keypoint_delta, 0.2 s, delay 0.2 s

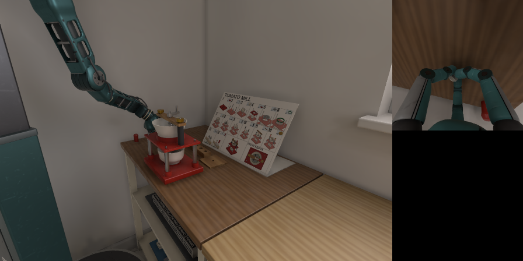R -207 402 1013, 13 97 22, -99 14 -6, 7, tips 0 -11 151, 2 1 143, -18 11 154. Base. Camera 420, 0 32 95, 100 1 0

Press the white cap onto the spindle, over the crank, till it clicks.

R500502500507499501493501500t498518490i484499490m533470469 B500500500
